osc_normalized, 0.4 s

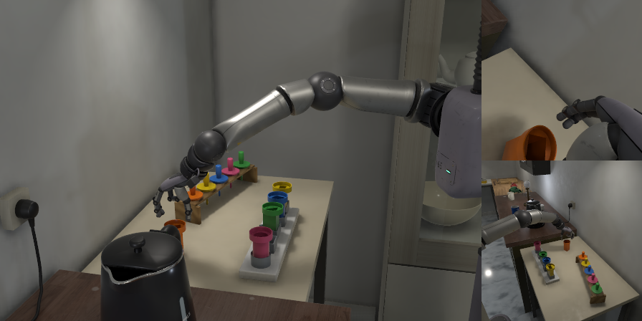R 708 -143 107, -1 0 -100, 88 -47 0, 62, tips 13 2 105, 20 77 105, 6 76 105, -8 34 55. Base. Camera 651 1008 658, -8 -94 -34, -100 10 -2

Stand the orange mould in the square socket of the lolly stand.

[0.000, -0.002, -0.032, 0.000, 0.000, 0.000, -0.55, 0.000, 0.000, 0.000, 0.000, 0.000, 0.000, 0.000, 0.000, 0.000, 0.000, 0.000, 0.000, 0.000, 0.000, 0.000]
